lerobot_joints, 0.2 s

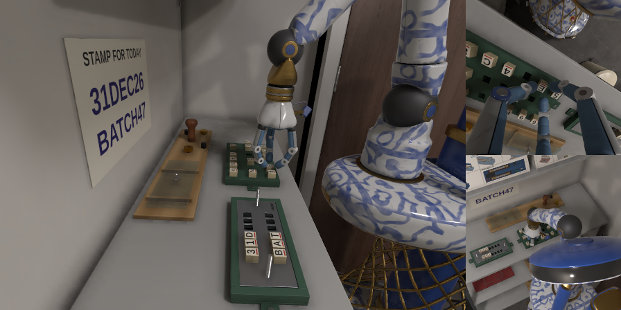R joints -22 8 -15 130 4 41 -86, 383 44 47, 1 0 -100, -1 100 0, 24, tips 0 -20 147, 17 10 146, -17 10 146. Torso joints 478. Base. Camera 492 611 307, -3 -91 -40, -100 0 5
{"j1.pos": -22.0, "j2.pos": 8.3, "j3.pos": -15.2, "j4.pos": 130.5, "j5.pos": 3.6, "j6.pos": 41.2, "j7.pos": -86.2, "grip.pos": 17, "thumb_x.pos": 0.0, "thumb_y.pos": -19.8, "thumb_z.pos": 146.7, "index_x.pos": 17.1, "index_y.pos": 9.9, "index_z.pos": 146.4, "middle_x.pos": -17.1, "middle_y.pos": 10.1, "middle_z.pos": 146.2, "t1.pos": 477.9, "forward.pos": 0.0, "left.pos": 0.0, "turn_left.pos": 0.0}

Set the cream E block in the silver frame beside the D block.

{"j1.pos": -21.7, "j2.pos": 9.6, "j3.pos": -15.0, "j4.pos": 131.2, "j5.pos": 4.3, "j6.pos": 39.3, "j7.pos": -86.8, "grip.pos": 17, "thumb_x.pos": 0.0, "thumb_y.pos": -19.8, "thumb_z.pos": 146.7, "index_x.pos": 16.7, "index_y.pos": 10.3, "index_z.pos": 146.6, "middle_x.pos": -17.4, "middle_y.pos": 10.2, "middle_z.pos": 146.4, "t1.pos": 477.9, "forward.pos": 0.1, "left.pos": -0.1, "turn_left.pos": 0.0}
